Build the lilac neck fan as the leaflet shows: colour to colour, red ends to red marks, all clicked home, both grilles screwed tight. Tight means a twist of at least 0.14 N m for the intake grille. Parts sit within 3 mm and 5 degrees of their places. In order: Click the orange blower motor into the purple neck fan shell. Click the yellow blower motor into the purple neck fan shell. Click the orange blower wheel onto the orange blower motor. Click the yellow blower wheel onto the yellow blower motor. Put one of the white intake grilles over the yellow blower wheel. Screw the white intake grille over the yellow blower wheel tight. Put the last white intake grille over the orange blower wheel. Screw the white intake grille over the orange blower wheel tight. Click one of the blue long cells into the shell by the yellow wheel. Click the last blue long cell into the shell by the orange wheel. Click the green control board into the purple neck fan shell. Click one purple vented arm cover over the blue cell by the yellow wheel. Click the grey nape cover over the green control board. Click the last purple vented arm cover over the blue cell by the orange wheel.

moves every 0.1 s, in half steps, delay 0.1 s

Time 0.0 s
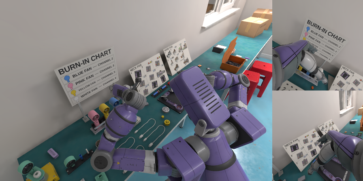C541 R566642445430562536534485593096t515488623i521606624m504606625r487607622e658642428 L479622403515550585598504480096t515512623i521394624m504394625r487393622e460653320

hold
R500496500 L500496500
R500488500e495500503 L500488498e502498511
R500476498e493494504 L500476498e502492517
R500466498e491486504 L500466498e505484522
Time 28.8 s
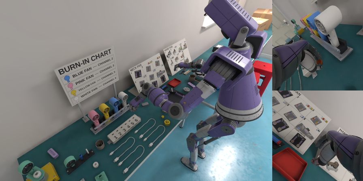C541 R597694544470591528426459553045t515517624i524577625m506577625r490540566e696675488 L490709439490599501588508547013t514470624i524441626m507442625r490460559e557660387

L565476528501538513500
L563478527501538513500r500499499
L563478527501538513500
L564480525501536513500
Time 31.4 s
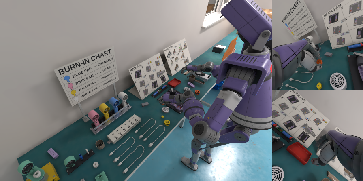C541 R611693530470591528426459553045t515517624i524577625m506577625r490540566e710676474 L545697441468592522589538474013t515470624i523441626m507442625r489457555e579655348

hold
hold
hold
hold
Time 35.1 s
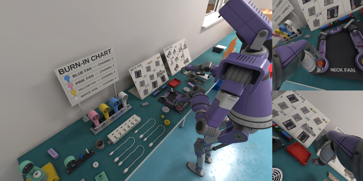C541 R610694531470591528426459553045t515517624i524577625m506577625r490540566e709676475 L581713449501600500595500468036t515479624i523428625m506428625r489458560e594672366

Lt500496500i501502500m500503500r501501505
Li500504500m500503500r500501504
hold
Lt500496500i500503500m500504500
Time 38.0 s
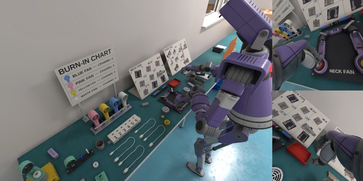C541 R611694531471591528426460553045t515517624i524577625m506577625r490540566e710675474 L581714450501600501595500469002t515461624i524443626m506443625r490460566e593672366

R590504509501512494500 L455452465507500516500t500517499m500492499
R592506509501512494500 L431456445510500521500t500500499
R588508508501512494500 L417476435510500521500t499492499m500502500e456436418
R572506509501510496500 L409492433511500523500e456424416
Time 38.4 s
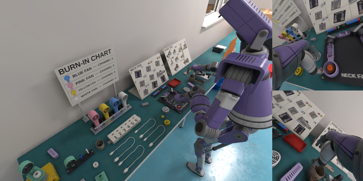C541 R628695533475592531429461559050t515514624i524580625m506580625r490540566e723671470 L573707443492600504595509469040t516484625i524430626m507428625r490460566e589667358

R538504505 L411500434511500523500e462422423
L418504438510500521500t500498500e472428436
R502502500 L428510446508500518500e480440452
L449512461507500514500
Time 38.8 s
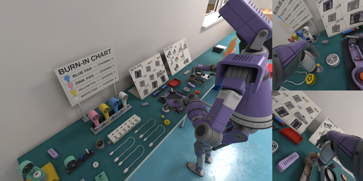C541 R638696534478592532431462561050t515514624i524580625m506580625r490540566e730668466 L554706430477597512592525470032t515477624i524430626m507430626r490460566e581652343

L476508480
hold
hold
hold
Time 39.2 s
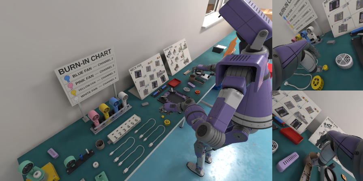C541 R638696534478592532431462561050t515514624i524580625m506580625r490540566e730668466 L547707425472595515590531471031t515476624i524430626m507430626r490460566e580646339

L495516505493500486500
L488530507486500472500
L484538508482500465500
L486538507483500465500
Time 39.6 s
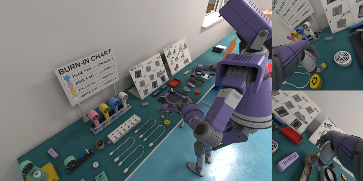C541 R638696534478592532431462561050t515514624i524580625m506580625r490540566e730668466 L546712426483598508594518470031t515476624i524430626m507430626r490460566e578647341

L490538506487500474500
L495536503492500484500
L500524502
hold
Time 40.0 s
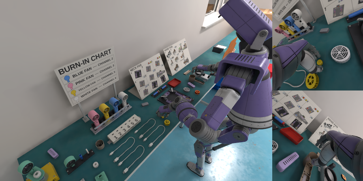C541 R638696534478592532431462562050t515514624i524580625m506580625r490540566e729668466 L545719427499600500595501469031t515476624i524430626m507430626r490460566e575649346

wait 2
Lt500495500i500506500m500506500
hold
Li500506500m500506500
Lt500496500i500506500m500506500
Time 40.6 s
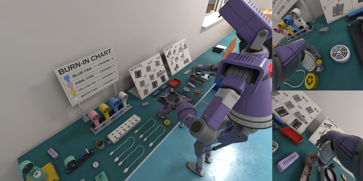C541 R638696534478592532431462561050t515514624i524580625m506580625r490540566e730668466 L545720427499600500595501469024t515473624i524434626m507434626r490460566e575649346

L500500500500500498500t500496500i500506500m500506500
Lt500496500i500506500m500506500
Lt500499500i500503500m500502500
Lt500494498i499503498m500503498r500500499
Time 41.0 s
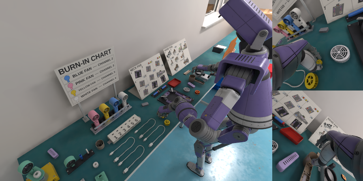C541 R638696534478592532431462561050t515514624i524580625m506580625r490540566e730668466 L545720427500600500595500469016t515470625i524439626m507439626r490460566e575649346

Lt501488496i499505498m499505497r500500497
Lt501484495i499506497m499507496
L500490500i499507498r500500497
L500468500r500500497
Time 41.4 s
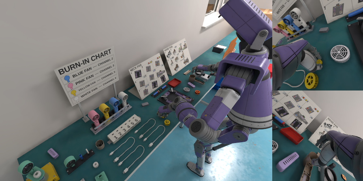C541 R638696534478592532431462561050t515514624i524580625m506580625r490540566e730668466 L545720427500600500595500469014t515469624i524440625m506440625r490460564e575649346

L507450504505502505500
L520446511515508514500r500500497e497472477
L536454521524512522500e512486476
L552466533525514524500r500499497e527508482
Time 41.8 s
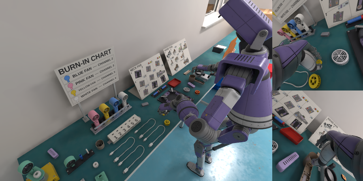C541 R638696534478592532431462561050t515514624i524580625m506580625r490540566e730668466 L546711428496600505594505467013t515469624i524441625m506440625r490460561e574645344

L568480545523516524500e543536494
L578488553521516523500e552552506
L585496559516518518500r500499498
L586498563509518514500
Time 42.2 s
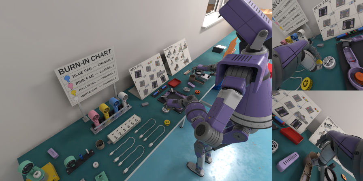C541 R638696534478592532431462562050t515514624i524580625m506580625r490540566e730668466 L556706435483596520589524461013t515469624i524441625m506440625r490459558e581651342

L585500565502520511500
L587502568498520508500i498507498m500506498r500499499e541556551
L585500567495518503500e534552557
L585500567490518498500e532550565
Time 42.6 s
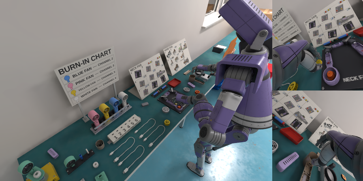C541 R638696534478592532431462561050t515514624i524580625m506580625r490540566e730668466 L576705450476593528579535450013t515469624i524441626m506440625r490458556e591663349

L583500567483520492500e530548575
L579500566478520489500e527544586
L572502562473518483500e524538592
L563502556472514481500e521530593
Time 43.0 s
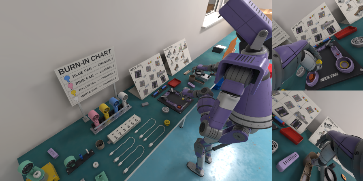C541 R638696534478592532431462562050t515514624i524580625m506580625r490540566e730668466 L591706462482596522573528438013t515469624i524441626m506440626r490457556e598673365

L553504547474514480500
L537512533478512480500
L522514522485508486500
hold
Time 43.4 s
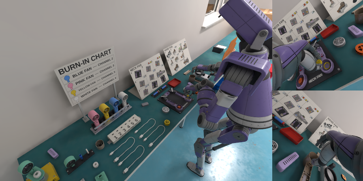C541 R638696534478592532431462562050t515514624i524580625m506580625r490540566e729668466 L605707472497600503568504427013t515469624i524441626m506440626r490457556e602678381

L501502502499500498500
hold
hold
L500520500
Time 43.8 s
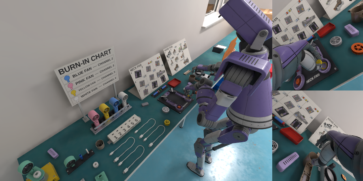C541 R638696534478592532431462561050t515514624i524580625m506580625r490540566e729668466 L606708473500600500567500426013t515469624i524441626m506440626r490457556e602678384

L500536500
L500538498
L500524500
L500514500
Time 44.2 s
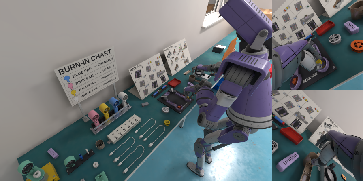C541 R638696534478592532431462561050t515514624i524580625m506580625r490540566e730668466 L606713473500600500567500426013t515469624i524441626m506440626r490457556e603678382

hold
hold
Lt501489497i499506498m500505498
Lt500496499i500502499m500502499
L500502500500502500500t500501500i500499500m500499500
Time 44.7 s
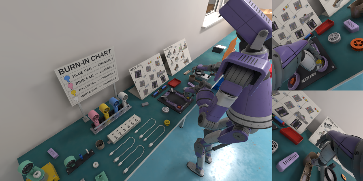C541 R638696534478592532431462561050t515514624i524580625m506580625r490540566e730668466 L606715473500600500567500426013t515469624i524441626m506440625r490457556e603678382

Lt500501500i500498500m500498500
Lt500502500i500497500m500497500
L500500500t500503500i500497500m500497500
L498490500t500507500i500491500m500492500r500501502
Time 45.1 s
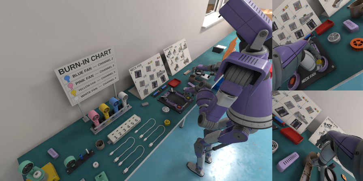C541 R638696534478592532431462561050t515514624i524580625m506580625r490540566e730668466 L606715473500600500566500425015t515470624i524440625m506439625r490457556e603678382

L498482500500498500500t500510500i500488500m500489500r500501505
L498484500t500510501m500489501r500501505
Lt500502500i500497500m500497500r500501505
Lt500498500i500501500r500501505
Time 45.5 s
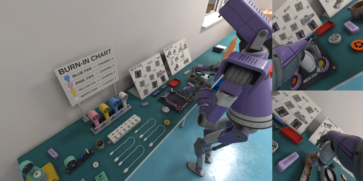C541 R638696534478592532431462561050t515514624i524580625m506580625r490540566e730668466 L606713473500600500567500426034t515478624i524429625m506429625r490458560e603678382

Lr500501505
Lt500496500i500502500m500502500
Lt500496500i500504500m500505500
Lt500496500i500504500
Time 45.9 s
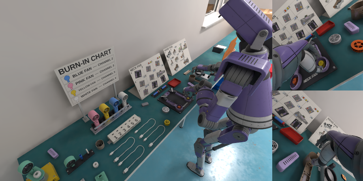C541 R638696534478592532431462561050t515514624i524580625m506580625r490540566e730668466 L606712473500600500567500426031t515476624i524430625m506430625r490459566e603678382

Lt500496500i500504500m500505500
Lt500497500i500504500m500505500
Lt500497500i500504500m500505500
Lt500497500i500505500m500505500
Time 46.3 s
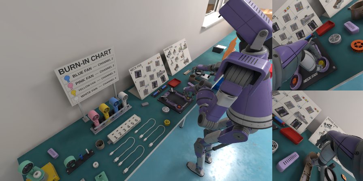C541 R638696534478592532431462561050t515514624i524580625m506580625r490540566e730668466 L606713473500600500567500426022t515472624i524434625m506435625r490459566e603678382

Lt500496500i500505500m500505500
Li500505500m500505500
Lt500496500i500504500
Lt500496500i500503500
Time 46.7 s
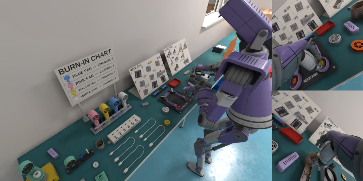C541 R638696534478592532431462561050t515514624i524580625m506580625r490540566e730668466 L606712473500600500567500426011t515468624i524441625m506442625r490459566e603678382

Lt500496500
Lt500498499i500502499m500502499
Lt501491497i499505498m500505498r500500498
L500502500t500499500i500501500m500501500r500501500
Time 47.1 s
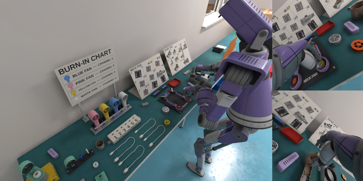C541 R638696534478592532431462561050t515514624i524580625m506580625r490540566e730668466 L606712473500600500567500426005t515464624i524444625m506444625r490459566e603678382

L500506500t500494498i499502499m500502499r500500499
L500512500t501490497i499504499m500503498r500500497
L500516500t499503501i500498501m500497501r500500501
L500516500
